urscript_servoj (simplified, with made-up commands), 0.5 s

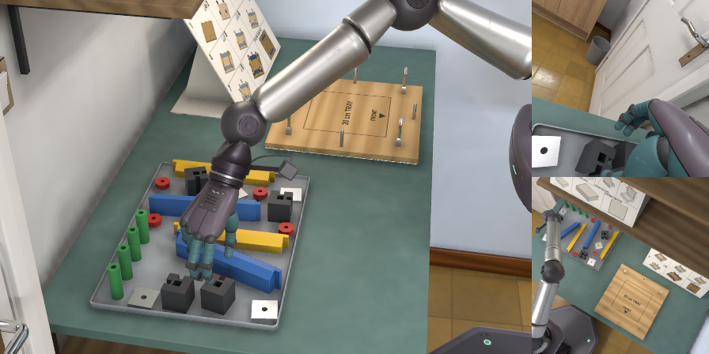R joints -7 66 35 58 -6 36 -49, 649 356 900, 0 -1 -100, 35 94 -1, 55, tips 15 13 125, 24 82 126, 6 82 125, -10 40 65, -21 39 59. Torso joints 703. Base. Camera 394 1309 1755, 15 -81 -57, -98 -18 0
servoj([-0.1250, 1.1597, 0.6193, 1.0152, -0.1031, 0.6215, -0.8630])
rq_move(110)
set_thumb([0.015, 0.013, 0.125])
set_index([0.024, 0.082, 0.126])
set_middle([0.006, 0.082, 0.125])
set_ring([-0.010, 0.040, 0.065])
set_little([-0.021, 0.039, 0.059])
set_torso([0.703])
set_base([0.000, 0.000, 0.0000])

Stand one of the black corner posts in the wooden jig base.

servoj([-0.1054, 1.2647, 0.6732, 0.9064, -0.1161, 0.6997, -1.0144])
rq_move(108)
set_thumb([0.015, 0.012, 0.125])
set_middle([0.007, 0.083, 0.125])
set_ring([-0.010, 0.040, 0.066])
set_little([-0.021, 0.039, 0.060])
